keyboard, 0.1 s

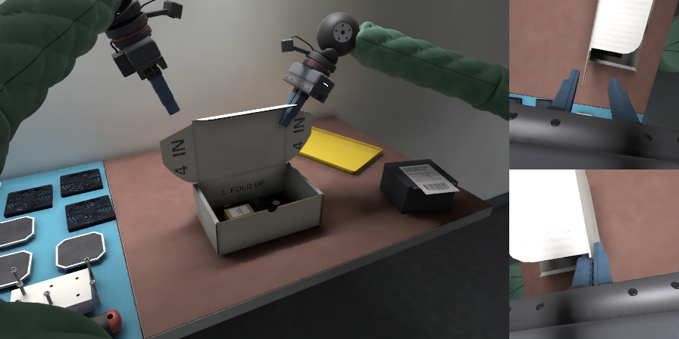R 64 308 744, -53 81 -24, -41 1 91, 2. L -157 226 631, 32 94 14, 41 0 -91, 40. Base. Camera 1317, 0 50 86, 100 0 0

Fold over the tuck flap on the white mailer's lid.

R> d9 f3 w3 z38 L> a20 f7 s4 i1 l3
